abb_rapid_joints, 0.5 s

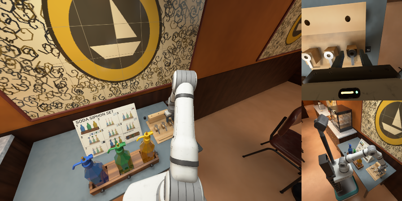R joints 23 52 98 0 30 -32, 576 -220 798, 1 0 -100, 16 -99 0, 46. Torso joints 538. Base. Camera 5 126 1578, 73 -21 -65, -28 -96 0
MoveAbsJ [23.1,52.3,97.5,0.1,29.6,-32.1], vmax, fine, tool0;
g_MoveTo 45.7;
Set_torso [537.7];
Set_base [0.0,0.0,0.0];

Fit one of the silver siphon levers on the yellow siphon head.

MoveAbsJ [23.1,52.3,97.5,0.1,29.7,-32.1], vmax, fine, tool0;
g_MoveTo 17.7;
Set_base [-0.1,0.0,0.0];
